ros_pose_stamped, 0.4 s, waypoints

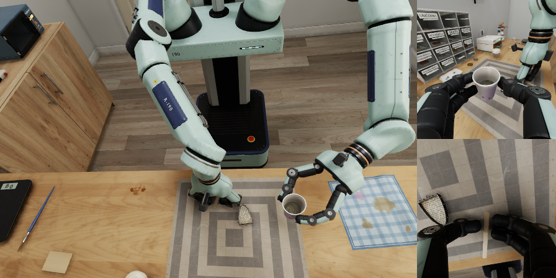R 763 -5 4, 0 0 -100, -28 -96 0, 18, tips 0 -21 158, 15 20 159, -15 20 159. L 830 205 137, 52 -78 -34, -83 -56 0, 41, tips 0 33 176, 15 -31 178, -15 -30 178. Camera 1044 85 744, -57 -14 -81, -5 99 -14
right_pose: {position: {x: 0.7634, y: -0.0046, z: 0.0044}, orientation: {x: -0.990, y: 0.143, z: 0.001, w: 0.000}}
right_gripper: {position: 0.0183}
right_thumb: {thumb_x: 0.0000, thumb_y: -0.0210, thumb_z: 0.1578}
right_index: {index_x: 0.0152, index_y: 0.0199, index_z: 0.1591}
right_middle: {middle_x: -0.0152, middle_y: 0.0198, middle_z: 0.1592}
left_pose: {position: {x: 0.8300, y: 0.2046, z: 0.1374}, orientation: {x: 0.723, y: -0.386, z: 0.506, w: 0.270}}
left_gripper: {position: 0.0408}
left_thumb: {thumb_x: 0.0000, thumb_y: 0.0329, thumb_z: 0.1765}
left_index: {index_x: 0.0152, index_y: -0.0313, index_z: 0.1784}
left_middle: {middle_x: -0.0152, middle_y: -0.0296, middle_z: 0.1783}

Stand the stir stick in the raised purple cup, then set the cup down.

right_pose: {position: {x: 0.7634, y: -0.0050, z: 0.0025}, orientation: {x: -0.990, y: 0.142, z: 0.000, w: 0.000}}
right_gripper: {position: 0.0123}
right_thumb: {thumb_x: 0.0000, thumb_y: -0.0172, thumb_z: 0.1589}
right_index: {index_x: 0.0152, index_y: 0.0160, index_z: 0.1603}
right_middle: {middle_x: -0.0152, middle_y: 0.0158, middle_z: 0.1603}
left_pose: {position: {x: 0.8298, y: 0.2047, z: 0.1375}, orientation: {x: 0.722, y: -0.386, z: 0.506, w: 0.270}}
left_gripper: {position: 0.0368}
left_thumb: {thumb_x: 0.0000, thumb_y: 0.0307, thumb_z: 0.1760}
left_index: {index_x: 0.0152, index_y: -0.0291, index_z: 0.1780}
left_middle: {middle_x: -0.0152, middle_y: -0.0288, middle_z: 0.1779}
